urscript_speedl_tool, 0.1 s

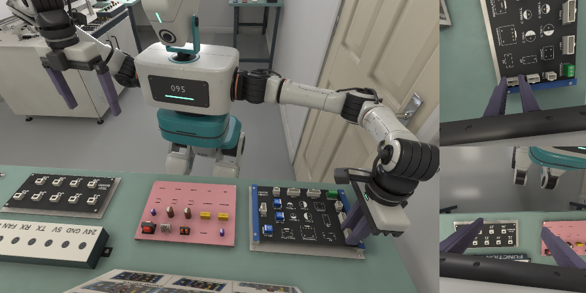R -346 342 524, 0 100 0, 97 0 -25, 128. L 307 535 259, 0 100 0, 8 0 100, 24. Base. Camera 583, -1 69 73, 100 1 0

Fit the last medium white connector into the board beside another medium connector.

speedl(in_tool([0.000, 0.000, 0.000, 0.00, 0.00, 0.00]), a=5) # right
rq_move(0) # right
speedl(in_tool([0.000, 0.000, 0.000, 0.00, 0.00, 0.00]), a=5) # left
rq_move(177) # left
set_base([0.000, 0.000, 0.00])
